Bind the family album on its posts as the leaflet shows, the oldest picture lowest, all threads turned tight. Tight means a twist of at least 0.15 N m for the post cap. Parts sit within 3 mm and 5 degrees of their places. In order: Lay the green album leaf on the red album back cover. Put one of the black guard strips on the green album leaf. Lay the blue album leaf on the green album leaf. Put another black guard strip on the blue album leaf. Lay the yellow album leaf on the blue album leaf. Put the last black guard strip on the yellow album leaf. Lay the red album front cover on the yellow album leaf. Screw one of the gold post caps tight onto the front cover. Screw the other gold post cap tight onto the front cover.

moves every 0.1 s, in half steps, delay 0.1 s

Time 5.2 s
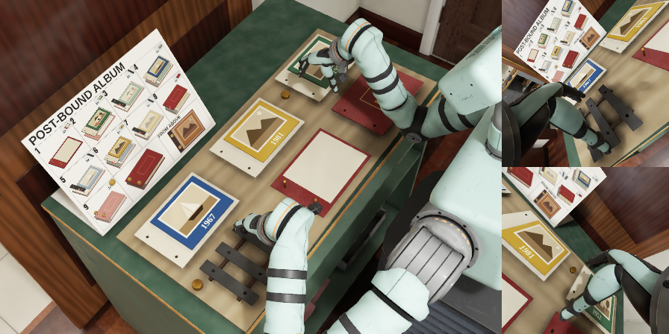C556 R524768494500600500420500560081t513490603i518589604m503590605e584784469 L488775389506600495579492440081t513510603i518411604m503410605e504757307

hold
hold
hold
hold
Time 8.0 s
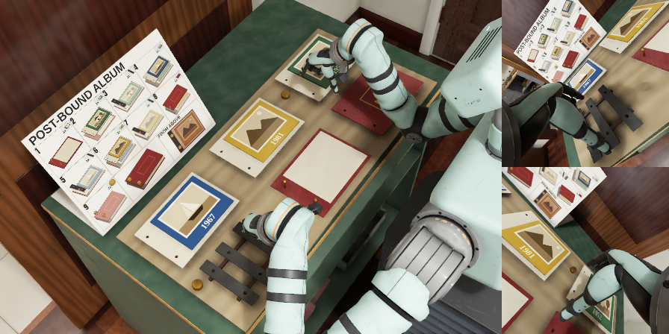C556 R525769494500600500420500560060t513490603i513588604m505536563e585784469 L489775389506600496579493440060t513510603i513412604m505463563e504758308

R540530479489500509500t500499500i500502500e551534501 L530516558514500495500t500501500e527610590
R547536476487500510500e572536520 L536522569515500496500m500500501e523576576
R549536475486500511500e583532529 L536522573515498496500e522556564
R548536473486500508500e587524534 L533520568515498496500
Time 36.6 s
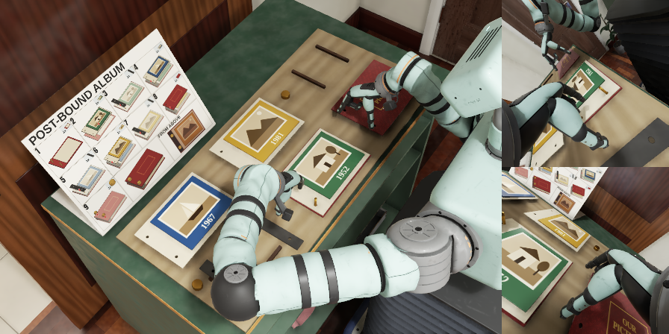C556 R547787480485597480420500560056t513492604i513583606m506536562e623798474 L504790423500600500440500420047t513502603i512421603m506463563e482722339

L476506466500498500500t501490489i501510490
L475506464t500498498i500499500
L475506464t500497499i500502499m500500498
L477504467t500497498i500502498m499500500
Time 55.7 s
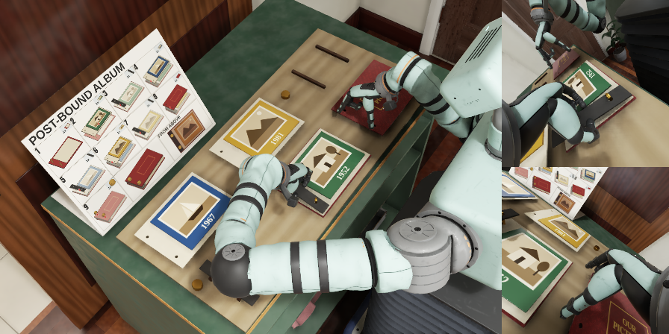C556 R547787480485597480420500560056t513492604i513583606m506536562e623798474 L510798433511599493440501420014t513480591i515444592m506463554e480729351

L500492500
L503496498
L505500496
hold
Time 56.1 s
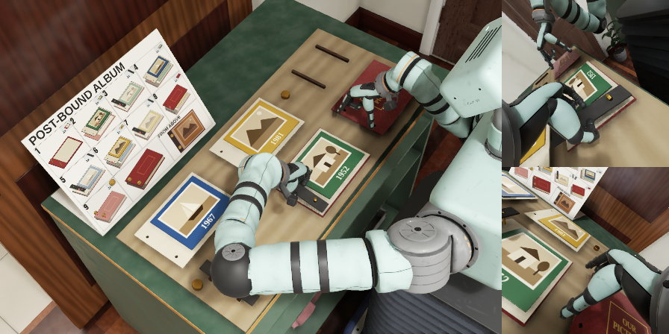C556 R547787480485597480420500560056t513492604i513583606m506536562e623798474 L510797433511599493440501420014t513480591i515444592m506463554e480729351

L504500499
L504500502
L503502500
L502504499
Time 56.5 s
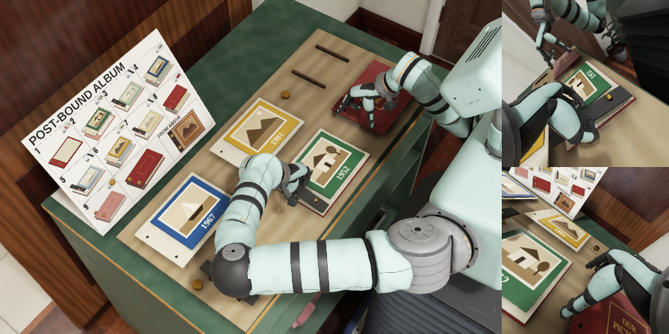C556 R547787480485597480420500560056t513492604i513583606m506536562e623798474 L510797433511599493440501420014t513480591i515444591m506463554e480729351

hold
hold
hold
L500492500
L498488501
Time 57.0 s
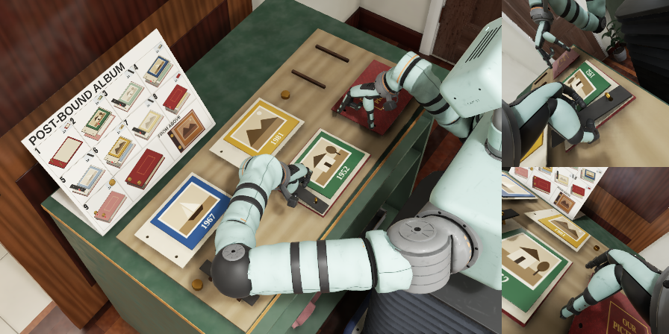C556 R547787480485597480420500560056t513492604i513583606m506536562e623798474 L510798433511599493440501420014t513480591i515444592m506463554e480730351

L500492500
L503498498
hold
L505498496
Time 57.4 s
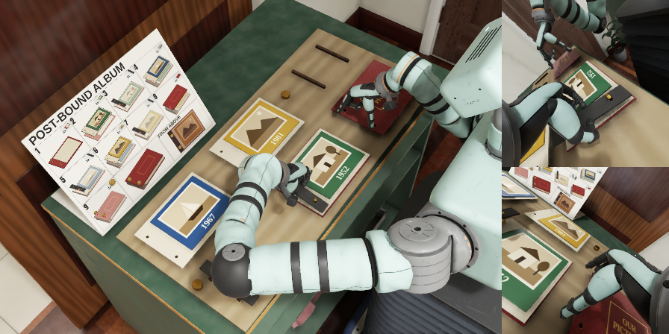C556 R547787480485597480420500560056t513492604i513583606m506536562e623798474 L510797433511599493440501420014t513480591i515444592m506463554e480729351

L506500498t501496498i501504499
L506500501
L501500502
L500502500
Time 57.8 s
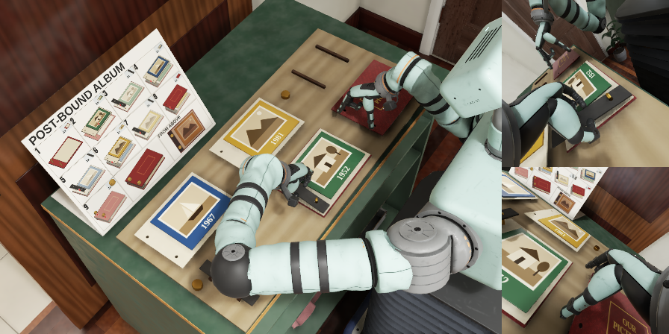C556 R547787480485597480420500560056t513492604i513583606m506536562e623798474 L511798433511599493440501420014t514480591i515444592m506463554e480729351

hold
hold
hold
L500492500
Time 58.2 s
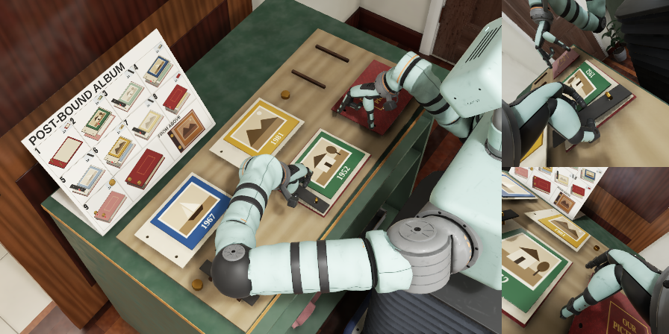C556 R547787480485597480420500560056t513492604i513583606m506536562e623798474 L510798433511599493440501420013t514479591i515444592m506463554e480730352

L498488501
L500492500
L502498496
L504500495
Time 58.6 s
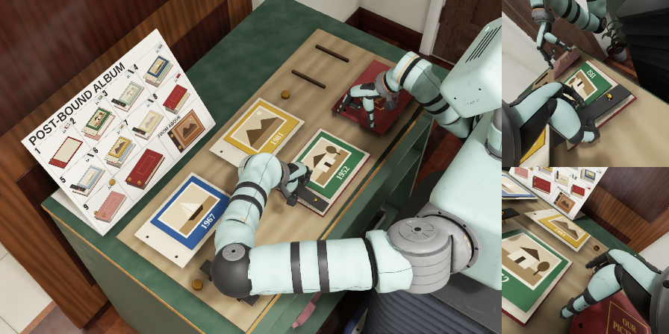C556 R547787480485597480420500560056t513492604i513583606m506536562e623798474 L510797433511599493440501420013t514479591i515444592m506463554e480729351

L506498498
L506498501
L504500502
L503502500
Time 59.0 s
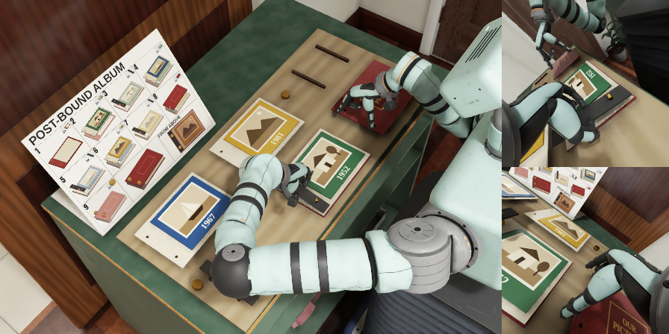C556 R547787480485597480420500560056t513492604i513583606m506536562e623798474 L511798433511599493440501420013t514479591i515444592m506463554e480729351

L500502500
hold
L502498499
L502498499
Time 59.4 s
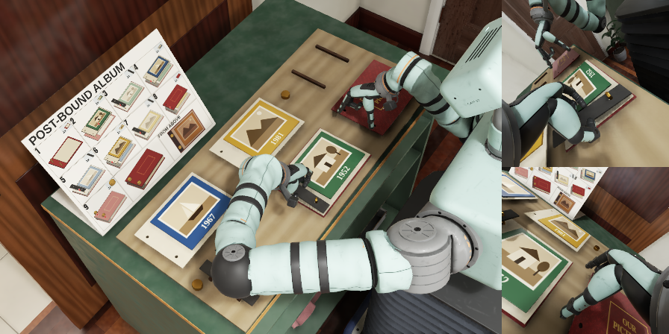C556 R547787480485597480420500560056t513492604i513583606m506536562e623798474 L510798433511599493440501420013t514479591i515443592m506463554e480730352

hold
hold
L502500499
L502506499
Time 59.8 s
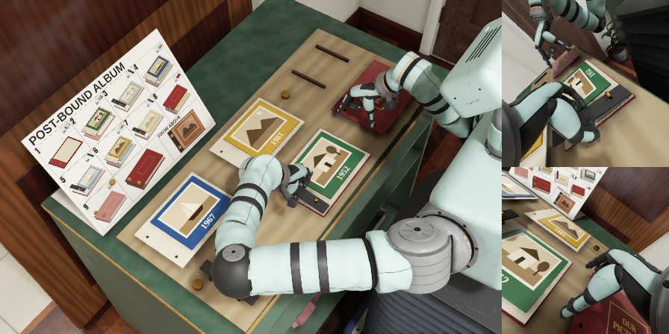C556 R547787480485597480420500560056t513492604i513583606m506536562e623798474 L510799433511599493440501420013t514479591i515443592m506463554e480730351

L503510500
L503510500
L502510499
L502508499
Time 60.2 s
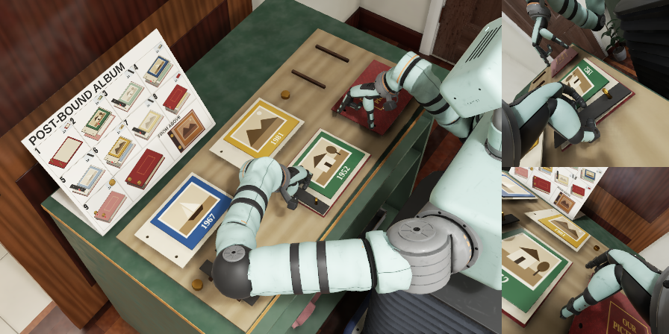C556 R547787480485597480420500560056t513492604i513583606m506536562e623798474 L510801433511599493440501420013t514479591i515443592m506463554e480732352

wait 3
Lt500498499i500503499
Lt500499500i500501500
Lt500501500i500499500
Lt500502500i500498500
Lt500503500i500497500
Lt499506500i499493500m500500503
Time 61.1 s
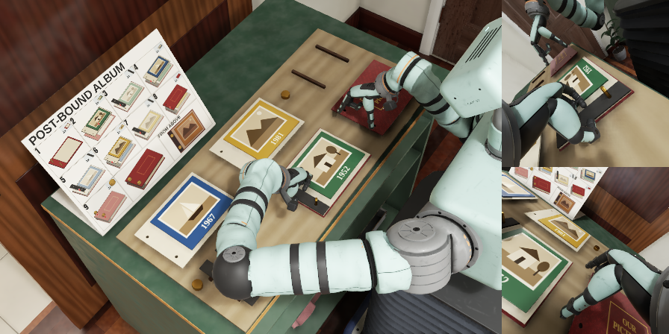C556 R547787480485597480420500560056t513492604i513583606m506536562e623798474 L510802433511599493440501420015t514480591i515443592m506463554e480733352

Lt498509500i498490499m500500505
Lt498507499i498492499m500500505
Lm500500505
Lt500501500
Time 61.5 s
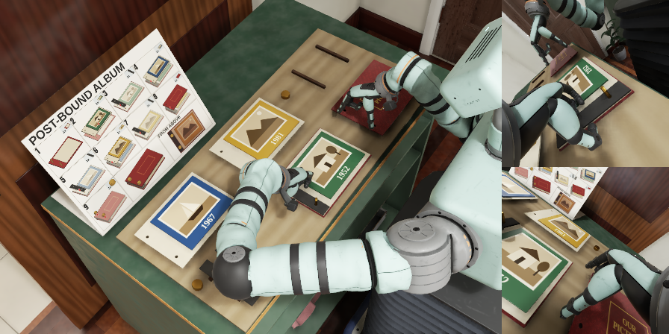C556 R547787480485597480420500560056t513492604i513583606m506536562e623798474 L510802433511599493440501420027t513488591i514434592m506463559e480733352

hold
hold
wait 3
L502494499
L502484499
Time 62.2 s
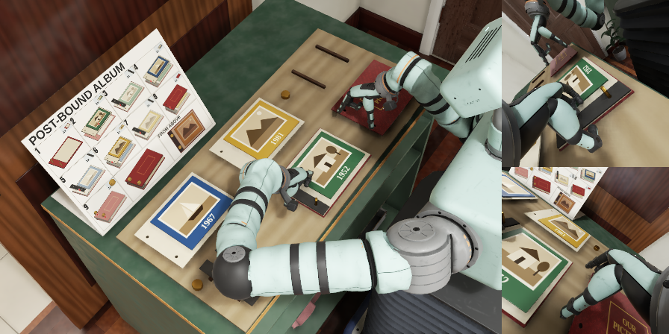C556 R547787480485597480420500560056t513492604i513583606m506536562e623798474 L510802433511599493440501420029t513489591i513432591m506463562e480733352

L503470500
L503458500
L503448498
L502450499e499468496
